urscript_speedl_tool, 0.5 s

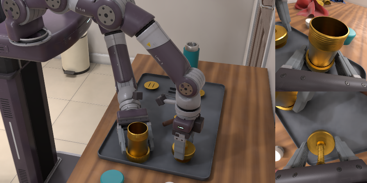R 137 702 777, 0 100 0, 45 0 89, 69. L 0 717 790, 17 40 -90, -98 0 -18, 73. Base. Camera 749, 0 55 84, 100 0 0

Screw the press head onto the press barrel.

speedl(in_tool([0.018, -0.007, -0.122, 0.00, 0.00, -1.20]), a=5) # right
rq_move(95) # right
speedl(in_tool([0.000, 0.000, 0.000, 0.00, 0.00, 0.00]), a=5) # left
rq_move(83) # left
set_base([0.000, 0.000, 0.000])
